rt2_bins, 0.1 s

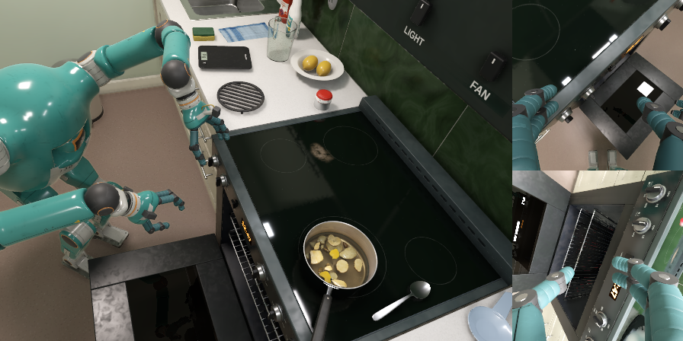R 622 -131 920, 35 55 -76, 21 74 64, 49, tips 0 -40 146, 12 26 147, -12 26 147. L 647 65 1014, 47 -3 -88, -7 -100 0, 103, tips 0 60 146, 12 -60 147, -12 -60 147. Camera 975 -590 1764, -18 63 -75, 92 38 10

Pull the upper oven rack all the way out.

0 141 129 115 140 124 121 186 128 130 128 128 126 128 128 126 128 135 113 124 128 117 126 45 128 128 128 128 128 128 128 128 128
